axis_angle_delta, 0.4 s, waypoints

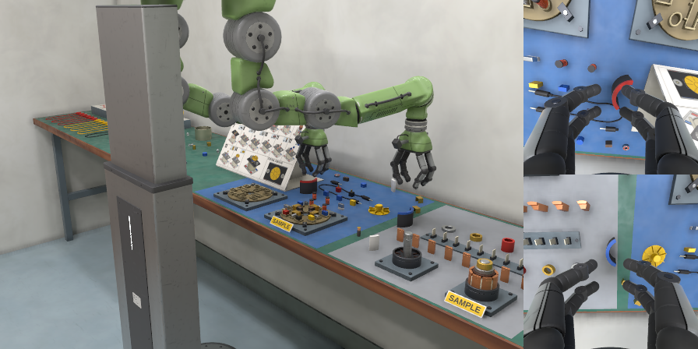R 539 -347 136, 0 0 -100, -1 100 0, 36, tips 18 -26 146, 18 26 147, -18 26 147, -18 -26 146. L 512 29 86, 0 1 -100, -12 99 1, 28, tips 18 22 147, 18 -22 146, -18 -22 147, -18 22 146. Base. Camera -737 -1246 641, 60 74 -30, 78 -63 -2

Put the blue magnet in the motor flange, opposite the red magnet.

right position: 0.0 -0.4 -2.8; rotation: 0.09 0.13 -0.99 0.5; gripper: 3.6; thumb: 0.0 0.0 0.0; index: 0.0 0.1 0.0; middle: 0.0 0.1 0.0; ring: 0.0 0.0 0.0
left position: 0.2 0.6 0.0; rotation: 0.00 0.00 -1.00 21.0; gripper: 3.0; thumb: 0.0 0.1 0.0; index: 0.0 -0.1 0.0; middle: 0.0 -0.1 0.0; ring: 0.0 0.1 0.0
base: 0.0 0.0 0.0
